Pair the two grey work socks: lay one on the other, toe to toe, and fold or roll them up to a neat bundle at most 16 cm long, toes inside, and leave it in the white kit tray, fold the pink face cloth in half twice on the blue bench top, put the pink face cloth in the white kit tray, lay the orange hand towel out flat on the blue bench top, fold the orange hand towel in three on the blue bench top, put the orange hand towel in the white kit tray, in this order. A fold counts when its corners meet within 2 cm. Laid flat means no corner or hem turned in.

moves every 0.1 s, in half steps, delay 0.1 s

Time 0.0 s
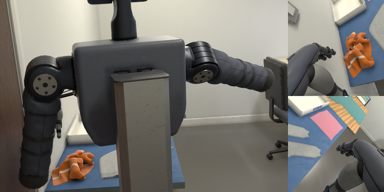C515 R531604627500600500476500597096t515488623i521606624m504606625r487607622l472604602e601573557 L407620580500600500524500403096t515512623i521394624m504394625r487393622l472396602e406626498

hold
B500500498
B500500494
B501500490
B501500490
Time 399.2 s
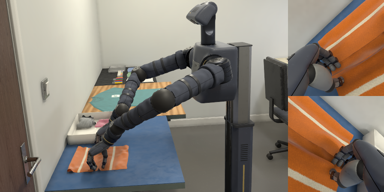C515 R438684679500600500400500498005t516541620i520560624m504563624r488562622l472564609e487603750 L436683624499600500600500495016t515469624i521438625m504436625r487440622l472437609e513594576

Rm500498500r500498500l500498500 Lt501491497i500506498m500503499
R502504501t500503500i500497499m500498500 L501504498t500498499i500502500l500502500
Rr500498500 L501506498t500503501i500500501m500500501r500502500l500502500
Rt500502500r500498500l501498500 Lt499504502i500499501
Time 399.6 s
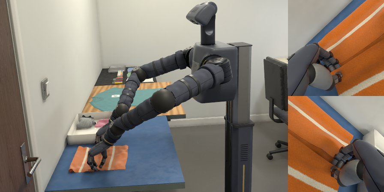C515 R438684679500600500400500498002t517543620i520559623m504561623r488560622l472562609e487603750 L436684624499600500600501495004t516461622i521443624m504440624r487443622l472441609e513595576

R500504500t499500501i500497500r500498500 Lt499504502i500498501m500499501
Rt499496502i500499501m500500501 Lm500500501r500502499l500502500
R500506500t499494502i500500501m500501501l500499500 Li500499501
Rt499494502m500500501r500499500l500498500 Lt500503501
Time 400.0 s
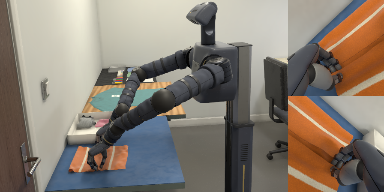C515 R438684679500600500400500498003t516542621i520559624m504561624r488558622l473560609e487603750 L436683624499600500600501495007t515463623i521443625m504440625r487445622l472443609e513595576

Rt499495502r500498500 Lr500501500l501501500
Rt499496502 L501508498501500498500l501501500
Ri500502501m500501501 Lr500501500
Rl500499500
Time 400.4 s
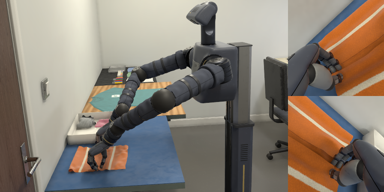C515 R438683679500600500400500498008t515537623i520559625m504560625r488556621l473558609e487603750 L436683624499600500600501495007t515464624i521443625m504441625r487446621l473444609e513594576

Ri501501501m500500501r500499500
Lm500501500
Rt500502499i500499500m500499500l500499500 Lt500497500i500502500
R500506500t501508497i500495498m500497499r500499500 Lt501491497i500504498m500503499l500501500
Rt501514495i499492498m500496499l500499500 Lt501485495i500508497m500504498r500501500
R500506500i500493498m500496499 Lt501486495i500507497m500505499l500502500
hold
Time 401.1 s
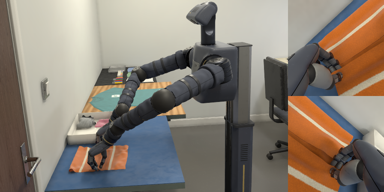C515 R438684679500600500400500498002t515540622i521556624m504558624r488555622l473557609e487603750 L436683624499600500600501495002t516461623i521445624m504443624r487447621l473445609e513595576

Rt502510497i500494498r500499500l500499500 L500508500
Rm500498500 Lr500501500
Ri499493498l500499500 Li499508498
R500508500t502510496r500499500l500499500
Rm500498499r500499500l500499500
Rt502511496i500492497r500498500l500499500 L501508498t501487495i499508497m500503499r500501500l500501500
